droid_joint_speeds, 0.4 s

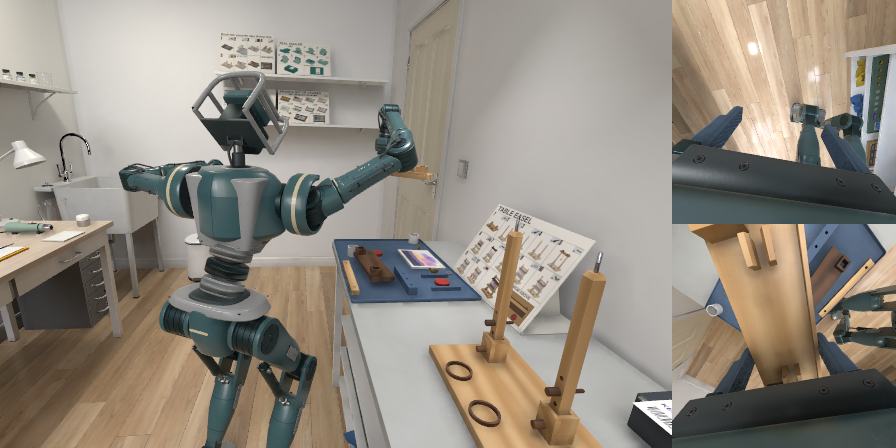R joints 135 50 -108 74 -66 114 127, 459 -357 365, 0 1 -100, -98 21 0, 82. L joints 98 82 -88 128 97 -97 46, 330 332 134, 0 0 -100, 0 -100 0, 110. Torso joints 320. Base. Camera -822 -614 514, 91 32 -28, 34 -94 3

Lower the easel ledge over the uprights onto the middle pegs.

[0.39, -0.13, -0.45, -0.17, 0.26, 0.02, 0.02, 0.35, 0.00, 0.00, 0.00, 0.00, 0.00, 0.00, 0.00, 0.00, 0.001, 0.000, 0.000, 0.000]
